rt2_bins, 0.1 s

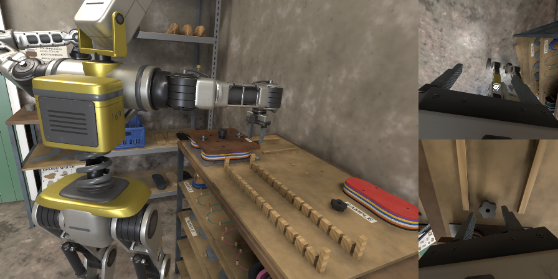R 505 -466 58, 0 0 -100, -68 -73 0, 58. L 331 269 235, 0 0 -100, 0 -100 0, 110. Base. Camera -613 -384 439, 93 11 -35, 15 -99 7

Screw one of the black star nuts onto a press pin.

0 129 128 123 128 128 128 121 128 128 128 128 128 128 0 128 128 128
